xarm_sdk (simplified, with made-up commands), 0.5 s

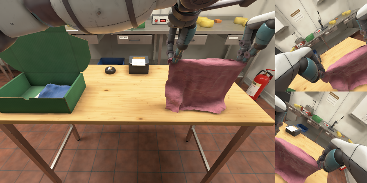R 695 -362 233, 13 0 -99, 99 0 13, 0, tips 19 52 153, 31 61 154, 6 62 154. L 697 -129 232, 12 0 -99, -99 1 -12, 0, tips 19 -47 153, 30 -61 154, 6 -60 153. Base. Head 0 37. Camera 261 0 413, 80 0 -60, 0 -100 0
right.set_servo_cartesian([694.8, -362.2, 232.7, 172.7, -0.3, 89.7])
right.set_gripper_position(0)
right.move_thumb(19.4, 52.5, 152.9)
right.move_index(30.8, 60.6, 154.3)
right.move_middle(6.4, 62.0, 153.6)
left.set_servo_cartesian([696.8, -128.8, 232.4, -172.9, -0.1, -90.4])
left.set_gripper_position(0)
left.move_thumb(19.3, -47.0, 153.4)
left.move_index(29.8, -61.3, 154.5)
left.move_middle(6.0, -60.5, 153.3)
base.move(0.0, 0.0, 0.0)
head.move(0.0, 37.2)

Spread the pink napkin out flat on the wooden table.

right.set_servo_cartesian([746.8, -363.3, 190.7, 176.2, 0.0, 89.8])
right.move_thumb(25.3, 84.6, 137.5)
right.move_index(27.9, 38.5, 143.6)
right.move_middle(6.9, 53.1, 148.3)
left.set_servo_cartesian([748.6, -128.6, 191.4, -176.1, -0.4, -90.4])
left.move_thumb(25.1, -81.3, 138.2)
left.move_index(28.3, -39.0, 143.9)
left.move_middle(6.8, -51.9, 148.8)
